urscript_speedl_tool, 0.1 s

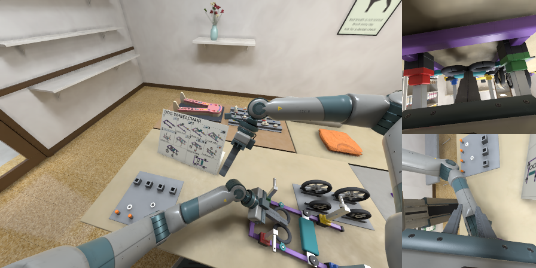R 90 461 286, -41 80 -43, 37 58 73, 35. L 350 667 162, 81 48 -33, 38 0 93, 0. Base. Head 0 43. Camera 711, 0 68 73, 100 0 0

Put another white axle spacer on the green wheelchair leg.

speedl(in_tool([0.154, 0.012, 0.238, -0.08, 0.17, -0.91]), a=5) # right
rq_move(186) # right
speedl(in_tool([0.000, 0.000, 0.000, 0.00, 0.00, 0.00]), a=5) # left
rq_move(245) # left
set_base([0.000, 0.000, 0.00])
set_head([0.00, 0.00])
